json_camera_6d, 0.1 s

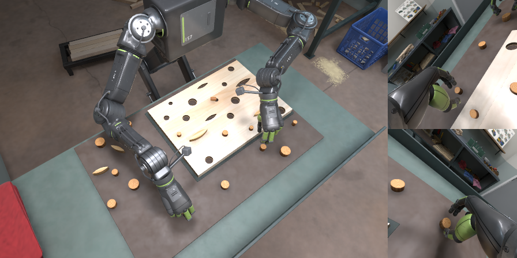R -38 259 867, 1 54 84, 59 68 -44, 40, tips 15 20 124, 24 74 125, 7 74 125, -10 40 66, -22 39 60. L 258 23 982, 1 57 82, -18 -81 56, 32, tips 15 -23 125, 24 -70 126, 7 -70 125, -10 -40 66, -22 -39 60. Base. Camera 937, 0 -51 -86
{"right": {"position": [-0.038, 0.259, 0.867], "rotation": [0.809, -0.502, 0.305, 0.587, 0.679, -0.441], "gripper": 0.040, "thumb": [0.015, 0.020, 0.124], "index": [0.024, 0.074, 0.125], "middle": [0.007, 0.074, 0.125], "ring": [-0.010, 0.040, 0.066], "little": [-0.022, 0.039, 0.060]}, "left": {"position": [0.258, 0.023, 0.982], "rotation": [-0.984, 0.151, -0.096, -0.179, -0.807, 0.563], "gripper": 0.032, "thumb": [0.015, -0.023, 0.125], "index": [0.024, -0.070, 0.126], "middle": [0.007, -0.070, 0.125], "ring": [-0.010, -0.040, 0.066], "little": [-0.022, -0.039, 0.060]}, "base": [0.000, 0.000, 0.000]}

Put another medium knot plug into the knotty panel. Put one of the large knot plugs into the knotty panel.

{"right": {"position": [-0.038, 0.260, 0.868], "rotation": [0.809, -0.503, 0.304, 0.587, 0.680, -0.439], "gripper": 0.040, "thumb": [0.015, 0.019, 0.125], "index": [0.024, 0.074, 0.125], "middle": [0.007, 0.074, 0.125], "ring": [-0.010, 0.040, 0.066], "little": [-0.021, 0.039, 0.060]}, "left": {"position": [0.268, 0.038, 0.978], "rotation": [-0.974, 0.194, -0.117, -0.226, -0.810, 0.542], "gripper": 0.032, "thumb": [0.016, -0.022, 0.125], "index": [0.024, -0.070, 0.125], "middle": [0.007, -0.070, 0.125], "ring": [-0.010, -0.040, 0.066], "little": [-0.021, -0.039, 0.060]}, "base": [0.000, 0.000, 0.000]}
